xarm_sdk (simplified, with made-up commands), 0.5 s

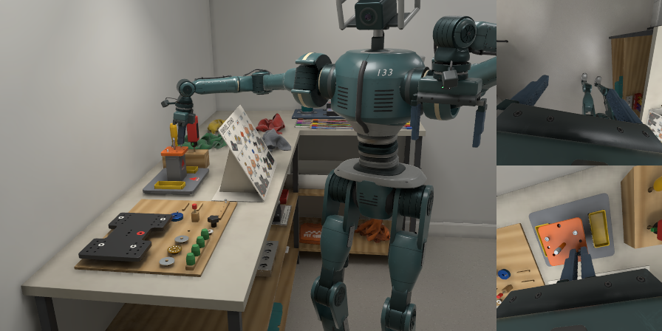R 171 -728 171, 10 -14 -99, -90 -44 -3, 8. L 476 325 392, 0 0 -100, 0 -100 0, 110. Base. Camera 1488 565 673, -76 -56 -32, -58 81 -4
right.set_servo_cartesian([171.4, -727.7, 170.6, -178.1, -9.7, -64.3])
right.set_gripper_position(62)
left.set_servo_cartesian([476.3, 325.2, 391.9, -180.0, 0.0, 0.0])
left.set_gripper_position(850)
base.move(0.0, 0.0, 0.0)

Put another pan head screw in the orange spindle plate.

right.set_servo_cartesian([171.7, -727.1, 163.5, -178.3, -9.6, -64.2])
right.set_gripper_position(0)
left.set_servo_cartesian([476.3, 325.3, 391.8, -180.0, 0.0, 0.0])
base.move(-0.1, 0.1, 0.0)
